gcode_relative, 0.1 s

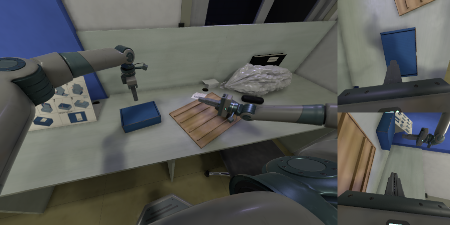R 576 -407 160, 81 57 -13, 10 7 99, 0. L 717 -26 165, 3 1 -100, -100 -2 -3, 0. Base. Head -20 46. Camera 131 -31 611, 65 -24 -72, -34 -94 0

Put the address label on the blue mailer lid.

T1 G91 G1 X5.9 Y26.1 Z0.2 A-0.1 B0.1 C4.5 S0.0
